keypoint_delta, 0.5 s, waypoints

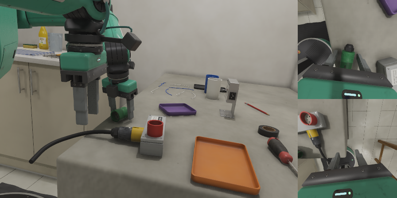R -108 159 426, 4 100 1, -11 1 -99, 50. L -70 264 734, 12 98 17, 84 -1 -54, 64. Camera 1106, 2 27 96, 100 -8 0

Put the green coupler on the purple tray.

R500500500 L501498501446501534554499466
